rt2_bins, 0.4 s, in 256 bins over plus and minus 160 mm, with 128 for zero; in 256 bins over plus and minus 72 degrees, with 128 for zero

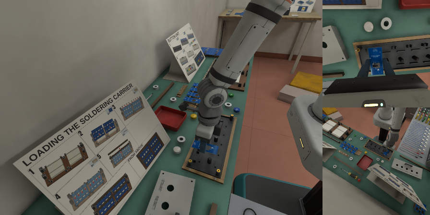R 470 183 874, 0 -1 -100, -13 -99 1, 38. Base. Camera 451 613 1370, 30 -73 -61, -94 -33 -6

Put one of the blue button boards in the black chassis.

0 122 142 111 128 128 128 183 128 128 128
